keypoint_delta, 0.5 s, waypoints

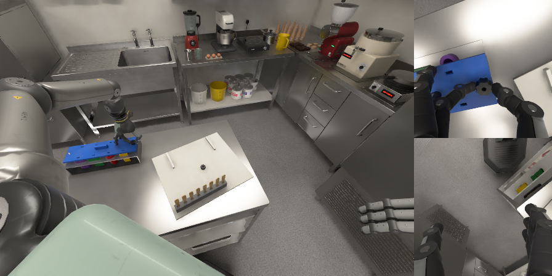R 414 385 82, 0 100 0, -90 0 43, 126, tips 0 -75 145, 23 74 147, 0 74 147, -23 74 147. L -390 645 569, 0 100 -1, 99 0 -12, 22, tips 0 22 144, 23 -79 145, 0 -17 146, -23 -77 145. Base. Head 25 47. Camera 752, 0 74 68, 100 0 0

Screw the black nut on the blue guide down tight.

R500500500501500500501500500 L501500499504499515495499487t500504500i500500500m500496501r500499500 B500500500 E499500
